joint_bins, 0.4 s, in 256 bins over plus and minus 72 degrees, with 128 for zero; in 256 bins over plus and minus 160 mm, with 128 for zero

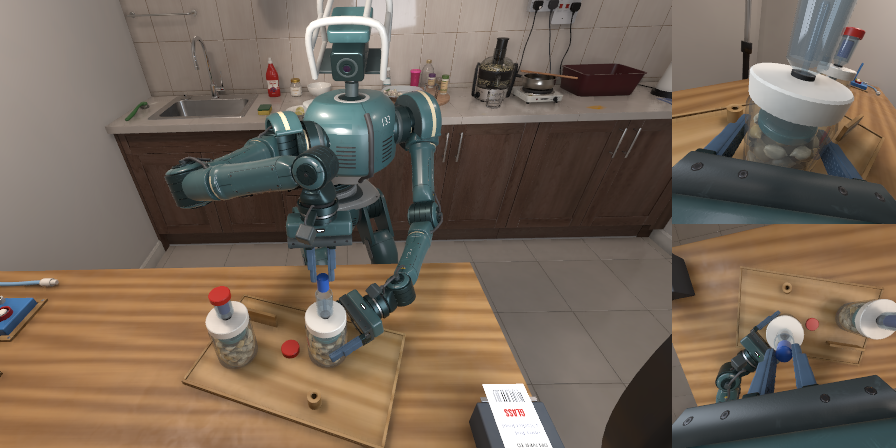R joints 100 52 -81 98 -89 103 65, 488 -274 251, 14 -5 -99, -33 -94 0, 22. L joints 42 -15 -47 51 -89 40 -74, 492 -281 63, 11 -97 -20, -99 -11 0, 89. Torso joints 354. Base. Camera 933 -417 705, -75 30 -59, 39 92 -3

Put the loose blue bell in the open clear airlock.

126 129 127 129 126 125 128 47 128 128 128 128 128 128 128 195 128 128 128 128
